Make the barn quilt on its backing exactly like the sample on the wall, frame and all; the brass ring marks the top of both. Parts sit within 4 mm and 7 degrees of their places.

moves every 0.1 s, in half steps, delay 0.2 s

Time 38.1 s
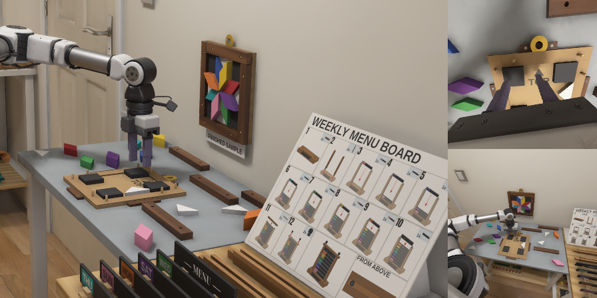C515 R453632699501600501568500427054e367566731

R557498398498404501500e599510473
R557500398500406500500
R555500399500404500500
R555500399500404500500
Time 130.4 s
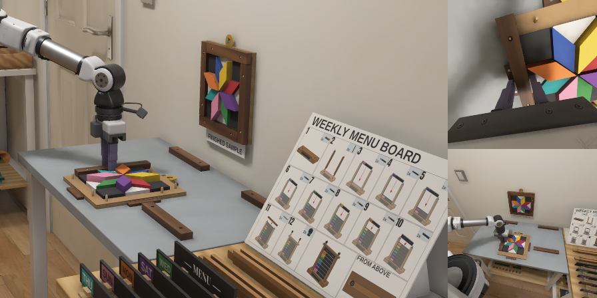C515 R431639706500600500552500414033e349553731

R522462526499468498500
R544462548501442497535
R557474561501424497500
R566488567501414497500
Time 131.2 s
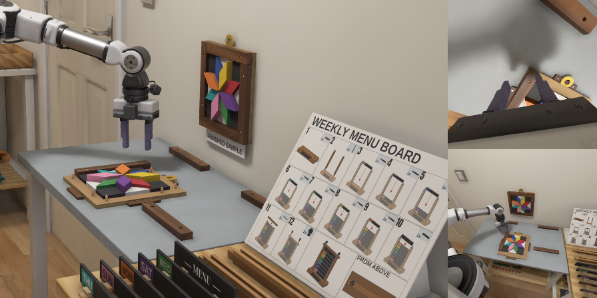C515 R449630725503600501598498479060e358550731

R575504566500422493500
R575508566498434494500
R566516557501462497500
R552524547
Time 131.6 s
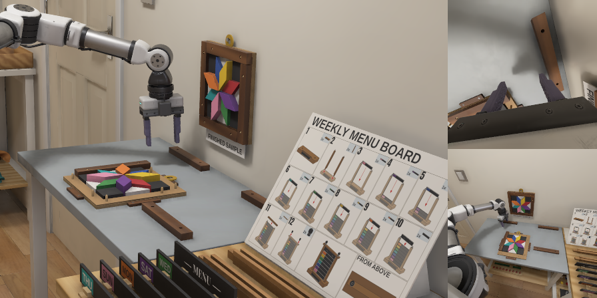C515 R462630737505600503594494534068e372552730

R533526528
R516522513
R505512504
hold
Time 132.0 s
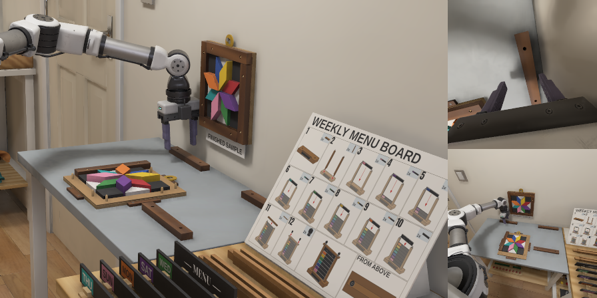C515 R474635747505600504586494550068e384558728

hold
R499504503
R501518502
R500530500
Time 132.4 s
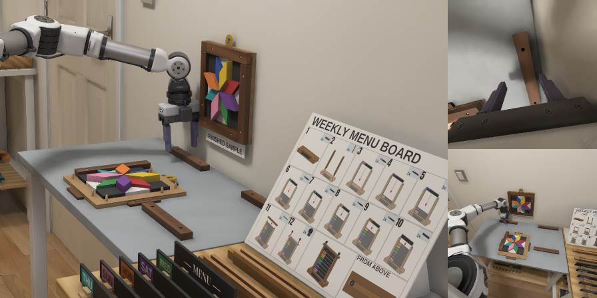C515 R475636748506600504587493549068e385559727

R500530500500498500500
R501522502499498498460
R502512499499500498460
R500504500500500500460
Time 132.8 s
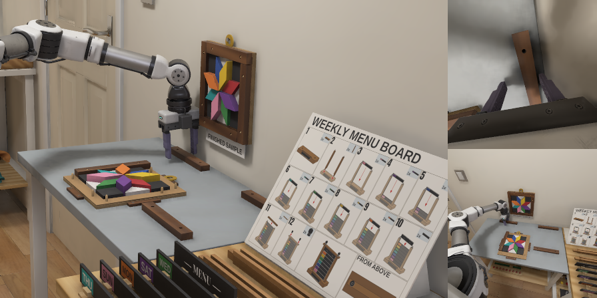C515 R475641748506600504586493550068e385562727

R500500500500500500460
R500500500500500500472
hold
hold
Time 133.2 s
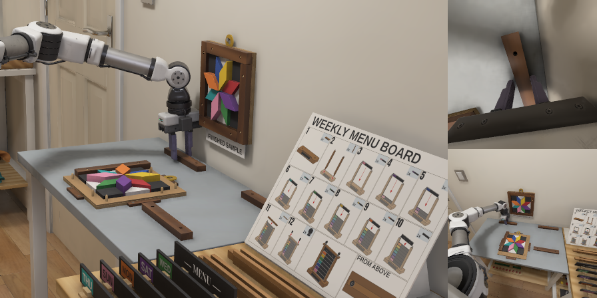C515 R475642748506600504586493550028e385563727

hold
R500498500500500500492
R500486500
R498468497
R483448482
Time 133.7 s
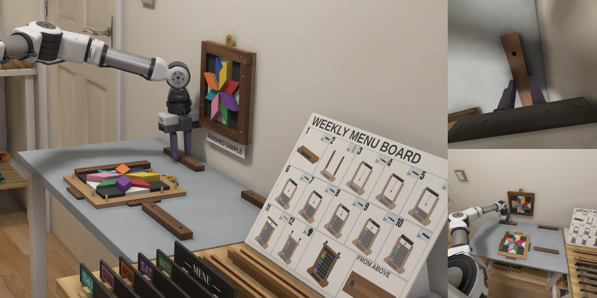C515 R475642748506600504586493550027e385563727

R467438462
R450450435
R437472415
R433490405498498501500
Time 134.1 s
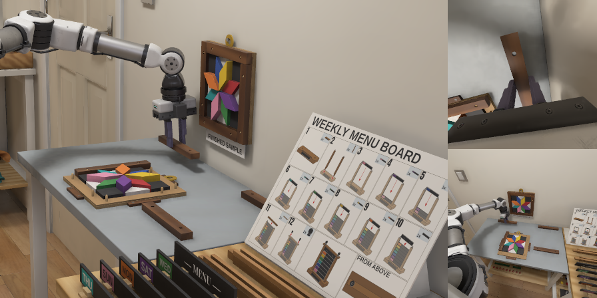C515 R470631742507600504586492550027e380556729

R438498399
R450500392
R465500389
R502502394498498501500
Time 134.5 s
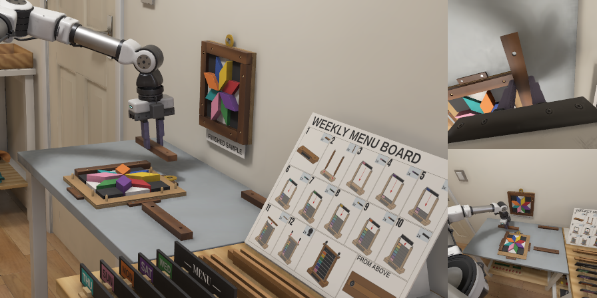C515 R456629721507600504586492551027e367548730

R536506406
R555514435
R557520467
R536522486
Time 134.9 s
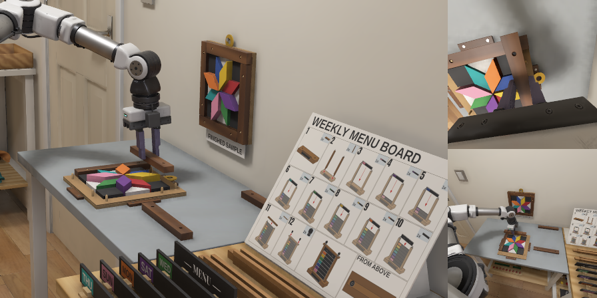C515 R457629701506600504585493552027e372545729

R514522496
R502512499
hold
hold
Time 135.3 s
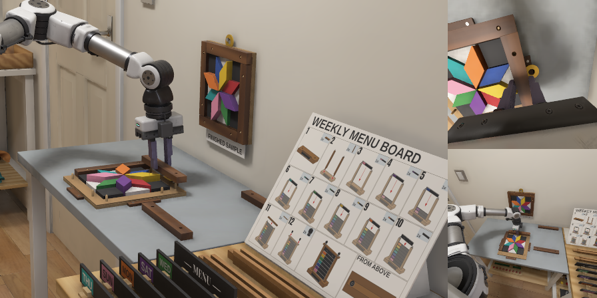C515 R465634697506600504585493552027e382549727

hold
R501500502501502502500
R501502502
R500504500
R500508500
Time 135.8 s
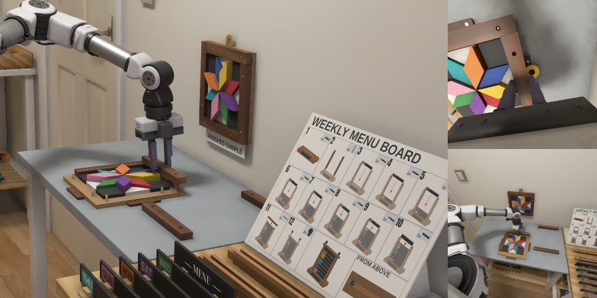C515 R465634697506600504586493551027e382549727

R500510500500502500500
R500512500
R500512500
R500510500
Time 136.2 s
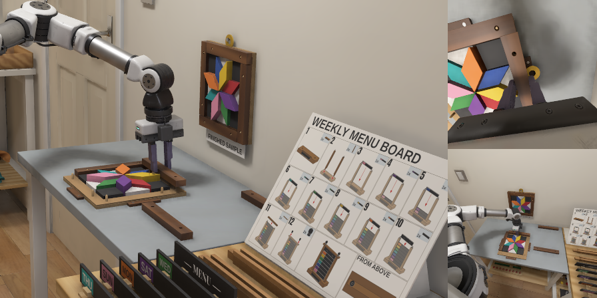C515 R465636697505600504586493550027e383550727

R500510500
R500510500
R500510500
R500506500
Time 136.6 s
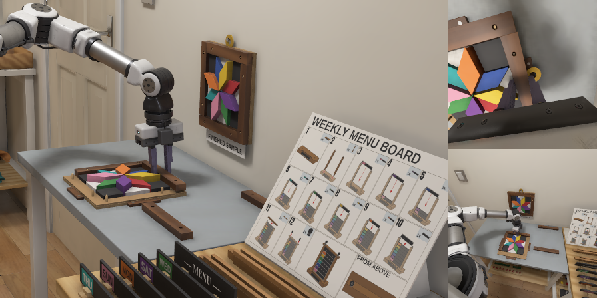C515 R465639697506600504586493550027e383551727

hold
hold
R500500500
hold
hold
hold
R500500500500500500510
R500500500500500500506
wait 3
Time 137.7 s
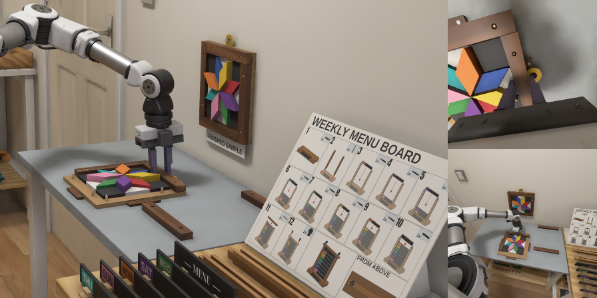C515 R465639697505600504586493550027e383552727

hold
hold
hold
R500496500
R500482500
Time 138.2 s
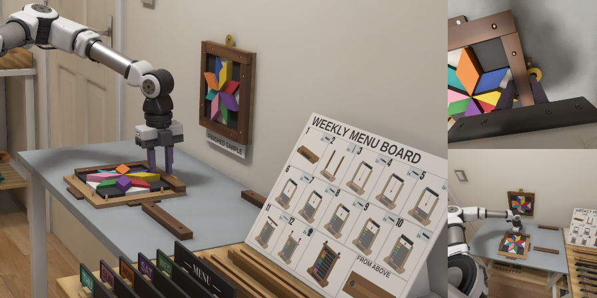C515 R465639697505600504586493550033e383552727

R512468492
R538458475
R567460456499500503532
R588476442
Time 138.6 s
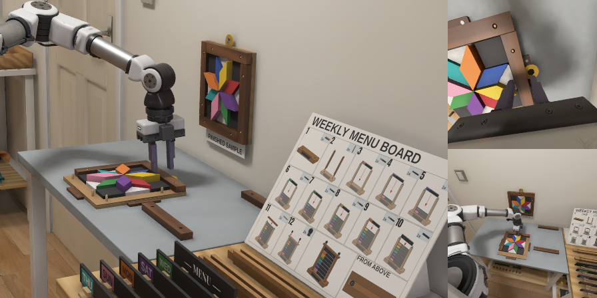C515 R466635696506600504586493550033e384550727

R603490434499500503500
R606498432497500502500
R605500431497498502500
R605500433
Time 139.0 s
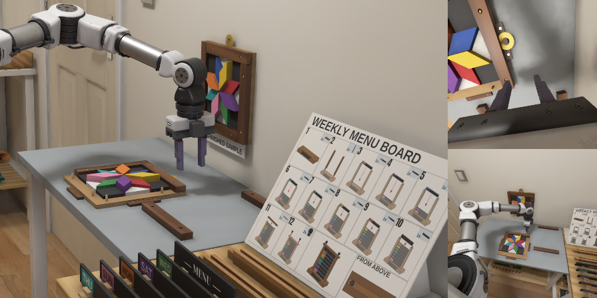C515 R487629683503600503586496550054e402550719

R605502433498500501500
R605506433
R598510438500500500500
R581518449500500500500
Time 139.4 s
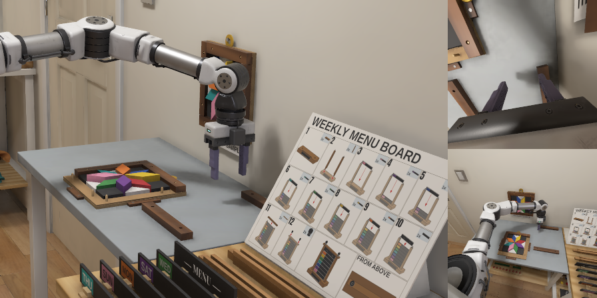C515 R507629670501600501586498551065e424555702

R560524463500500500500
R533526481
R513520494
R506510501
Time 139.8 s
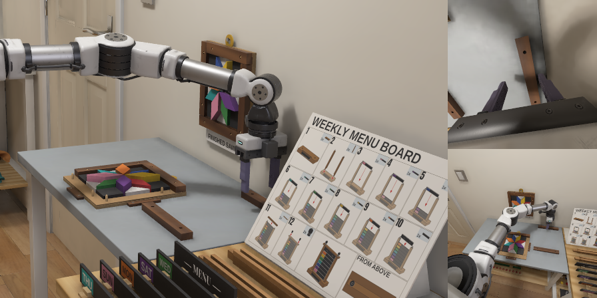C515 R526634658499600500586500551065e439562681

R501504502
R500502500500500500500
hold
hold
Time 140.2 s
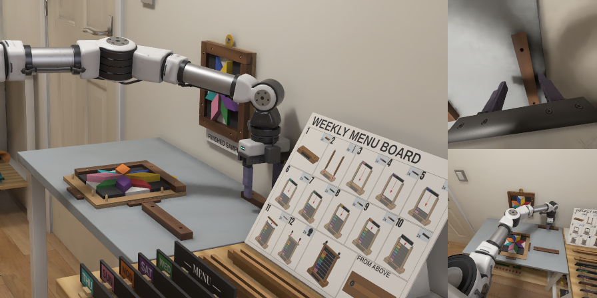C515 R527636657500600501586499551065e440564678

R501516502
R502530503
R501532502
R500522500500500500460
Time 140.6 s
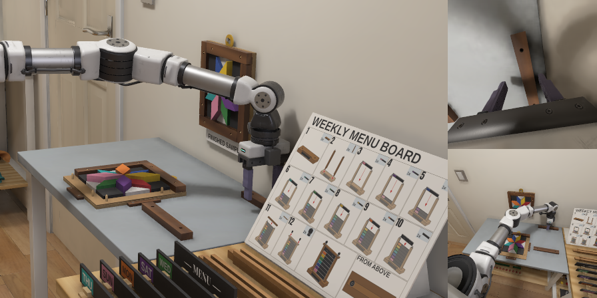C515 R527638658500600501586500551065e440565678

R500512500500500500460
R500504500500500500460
hold
R500498500500500500469
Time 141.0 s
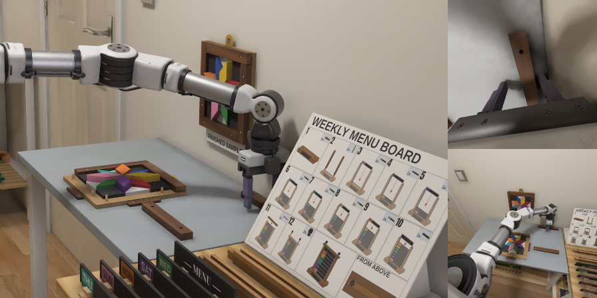C515 R527642658500600501586500551058e441568677

hold
R500500500
hold
R500498500500500500493
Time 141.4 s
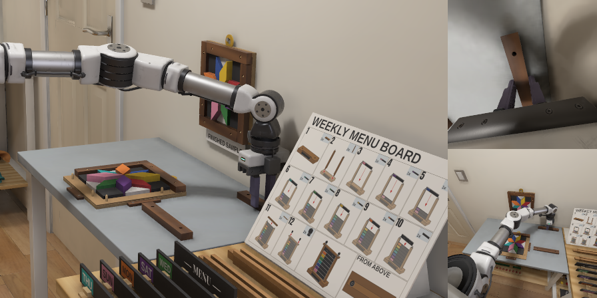C515 R527642658500600501586500551027e441568677

R500484500
R496466501500502500500
R471446503500518500500
R438436505500538500500
R407450508498558501500
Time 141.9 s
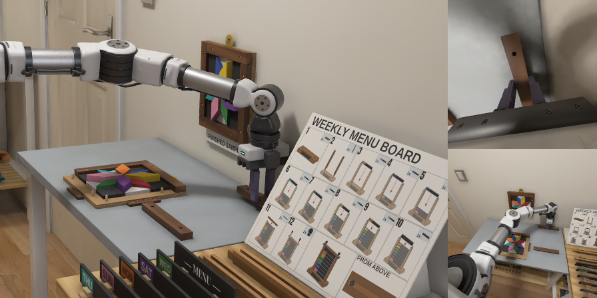C515 R527639658500600501586500551027e440566678

R384476509498574501500
R374492509499580503500
R371498508499580503500
R370500509499580503500
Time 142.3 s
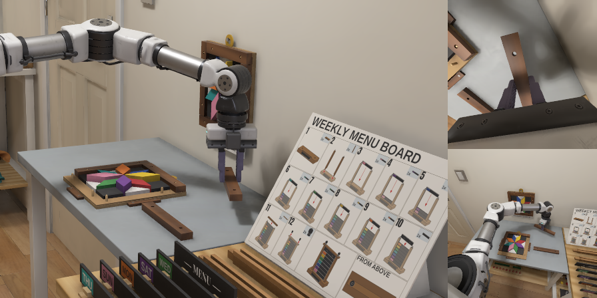C515 R505629659501600501600499505027e428556698

R371500508499580503500
R373502507499580503500
R378506508499578503500
R395512507499566503500
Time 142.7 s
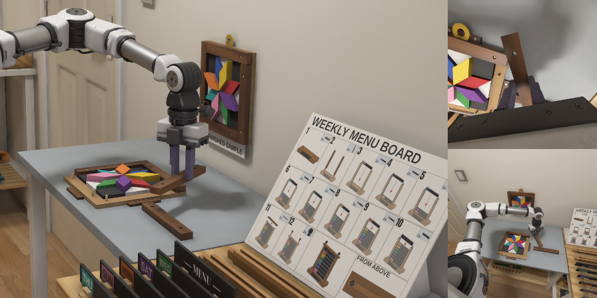C515 R481628661501600501589499454027e410552714

R417518505499552503500
R452524503500530500500
R482524502500512500500
R497516499
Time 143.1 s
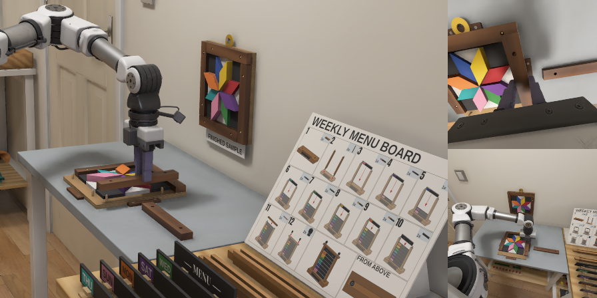C515 R457631663501600500553500415027e395551723

hold
R500500500
hold
hold
hold
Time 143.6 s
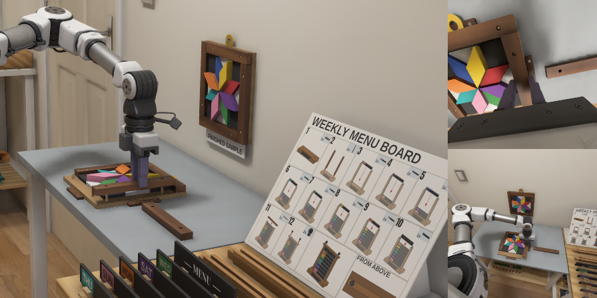C515 R456634663500600501551500414027e394553723

R500502500
R500508500
R500510500
R500510500
R500512500
R500512500
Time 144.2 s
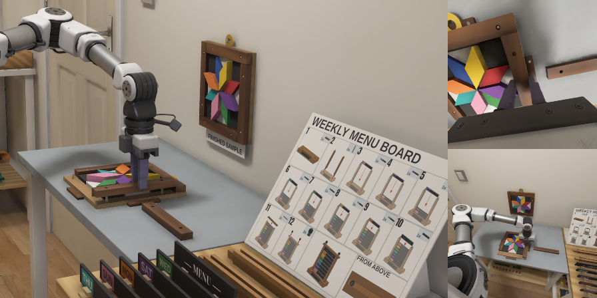C515 R456636663500600500551500414027e394553724

R500512500
R500510500
R500510500
hold
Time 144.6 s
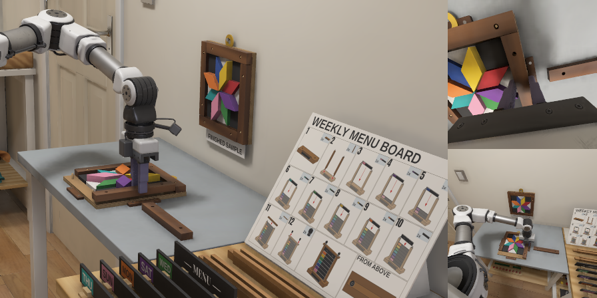C515 R456638663501600500551500414027e394555723

R500502500
hold
hold
R500502500500500500510
R500502500500500500506
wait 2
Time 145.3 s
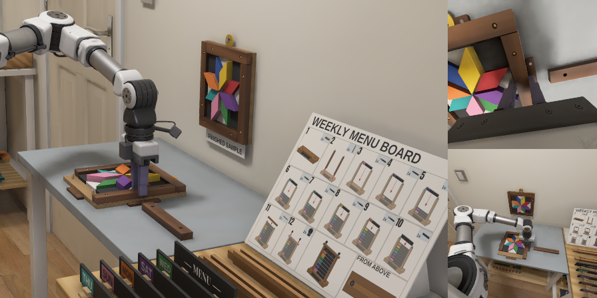C515 R456639663501600500551500414027e394555723

R500494500
R500478500
R505464489500486500500
R518456466500460500500
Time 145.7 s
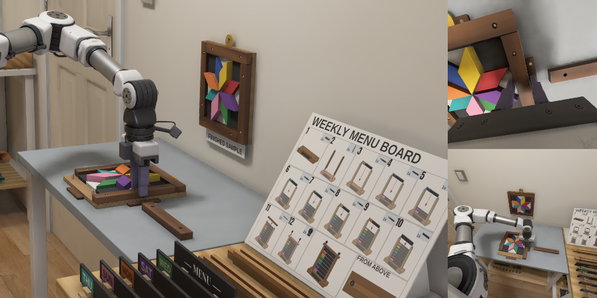C515 R456639663500600500551500414033e394555723

R530462447500436500508
R535476434500418500500
R541490428500410500500
R541498425500408500500
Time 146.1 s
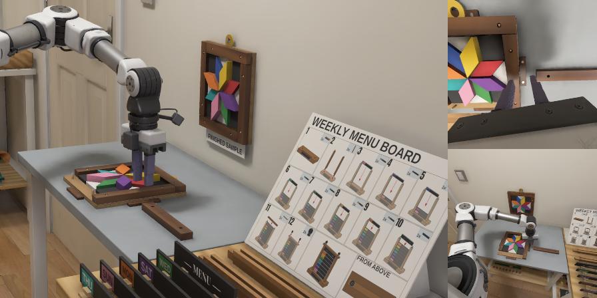C515 R459631656500600501573500431033e400551720

R541502425500408500500
R540504426499410498500
R537510432499416498500
R532518443500428500500
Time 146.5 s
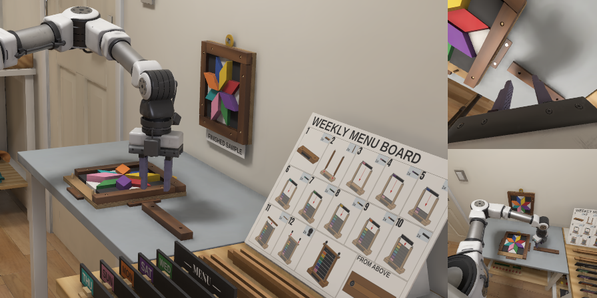C515 R468630640500600501600500493041e416551709

R522522457500446500500
R512522475499468498500
R505518489499486498500
R501510497
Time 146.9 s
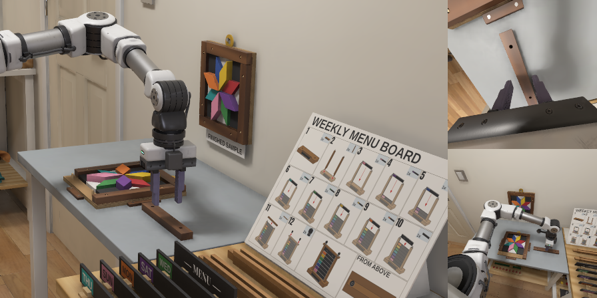C515 R475633627499600501589500546041e426553699

hold
R500500500
hold
R500508500
R500522500
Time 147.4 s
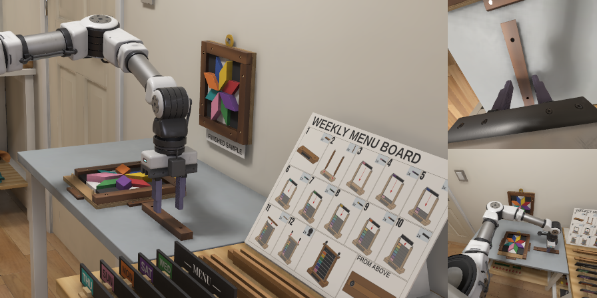C515 R476636626500600501586500551041e427554698

R500530500
R500528500
R500518500500500500479
R500508500
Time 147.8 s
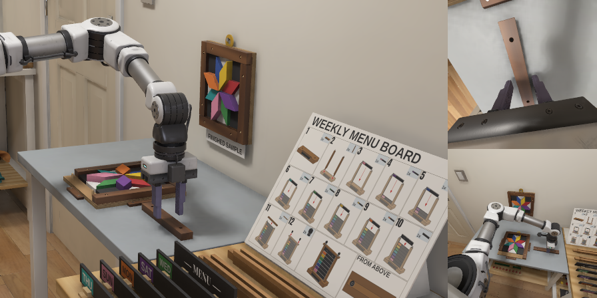C515 R476639626500600501586500551041e428556698

hold
hold
hold
hold
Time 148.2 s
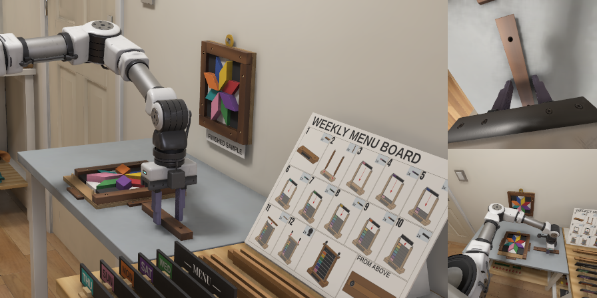C515 R476642626500600501586500551037e428557697

R500492500
R500476500
R491458508
R468442528
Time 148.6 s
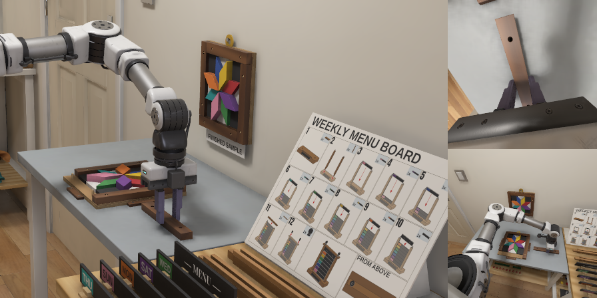C515 R476642626500600501586500551027e428557697

R444442549e444466554
R423462568
R409482579
R404494583
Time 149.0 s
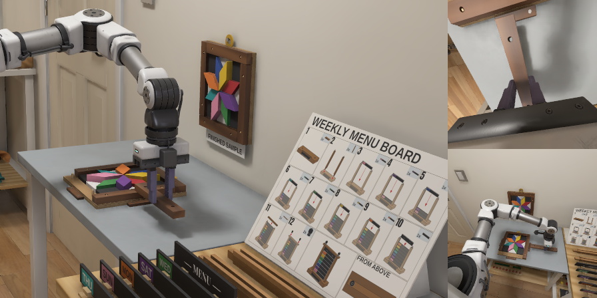C515 R469631632501600501586499551027e421550704

R403500581
R403502581
R405502582501498502500
R405502582
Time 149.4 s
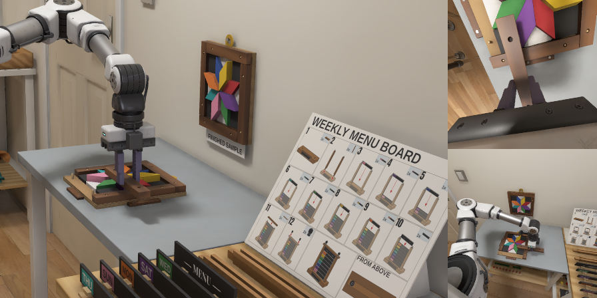C515 R449628649501600501586499551027e398546720

R413508575
R427514563
R449520543
R476526521
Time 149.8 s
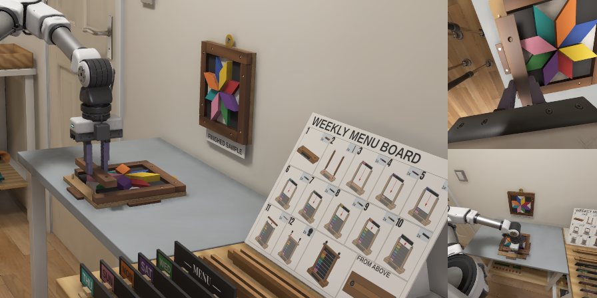C515 R431629665500600501586499552027e370543728

R493522504
hold
R500502500
hold
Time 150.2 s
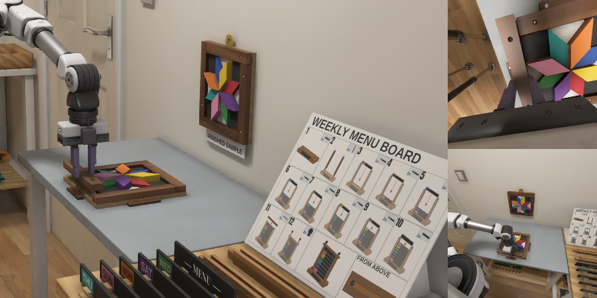C515 R422634672500600501586500552027e360544729

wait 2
R501500502
R499504503
R498508501
R500510500
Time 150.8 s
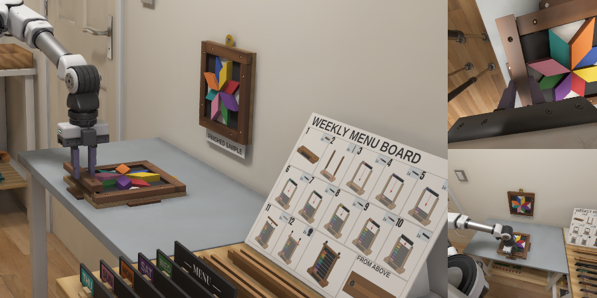C515 R422634672500600501586500552027e360544729

R500510500
R500510500
R500512500
R500512500
